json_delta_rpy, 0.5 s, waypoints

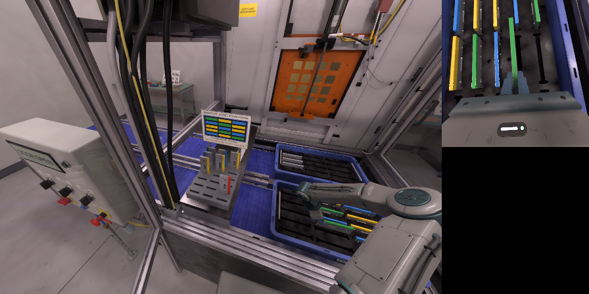R 532 -214 868, -4 -59 -81, -100 6 0, 9. Base. Head 16 35. Camera 8 175 1615, 78 23 -58, 28 -96 0

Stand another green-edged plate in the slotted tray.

{"arm": {"position": {"x": -6.1, "y": -1.8, "z": 0.8}, "rotation": {"roll": -1.7, "pitch": -0.1, "yaw": 0.0}, "grip": 0.00}, "base": {"forward": -0.1, "left": -0.1, "turn_left": 0.0}, "head": {"pan": -0.1, "tilt": 0.0}}
